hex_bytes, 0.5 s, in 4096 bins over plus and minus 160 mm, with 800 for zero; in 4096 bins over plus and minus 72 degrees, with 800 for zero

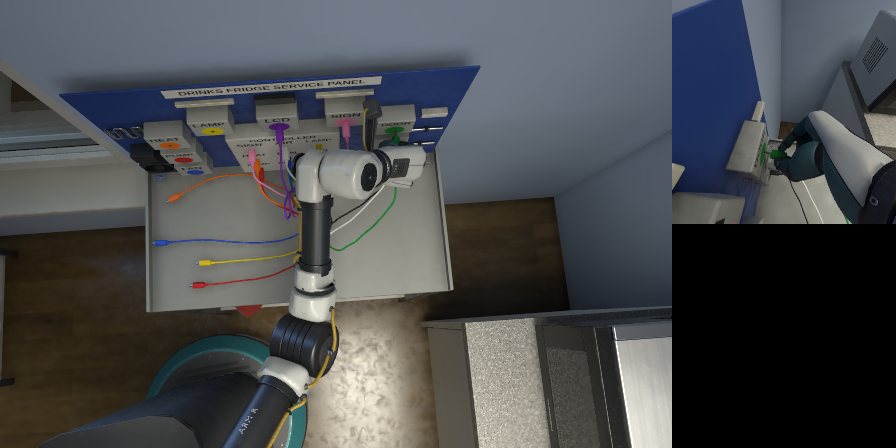R 115 986 329, -6 84 53, 98 14 -11, 1, tips 14 36 124, 16 57 125, 7 45 63, -10 43 56, -22 41 51. Base. Camera 1270, 0 98 18, 100 0 0

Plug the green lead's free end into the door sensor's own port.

7C37F97E26DC83A746FFF7F17A78267F2853829800800800800800800800800800800800800
